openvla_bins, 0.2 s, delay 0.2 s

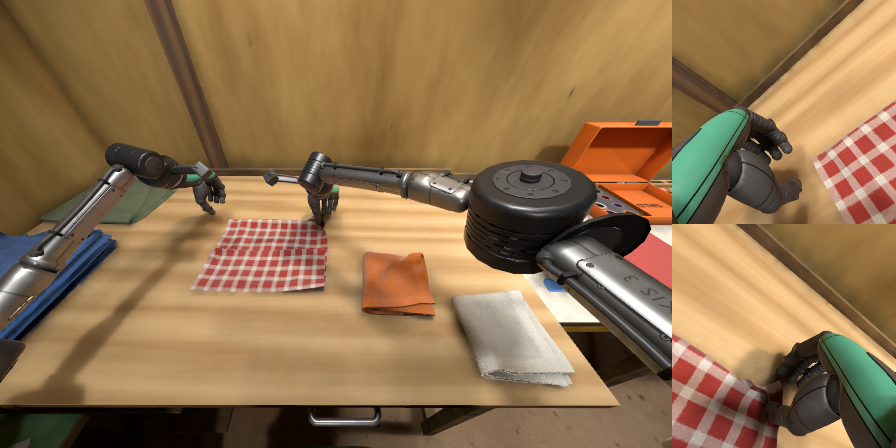R -49 -23 656, 0 76 65, 7 -65 76, 29, tips 15 25 124, 21 69 125, 4 69 125, -12 70 122, -28 72 109. L -326 -52 607, 0 69 73, -10 72 -68, 30, tips 15 -24 124, 21 -69 125, 4 -70 125, -13 -70 122, -28 -72 109. Base. Head 0 32. Camera 1261, 0 -75 -66

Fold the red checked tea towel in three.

128 129 127 128 128 128 72 128 131 128 128 127 128 128 128 128 128 125 128 128 124 128 128 128 128 128 128 128 80 128 128 128 128 128 128 128 128 128 128 128 128 128 128 128 128 128 128 128 128
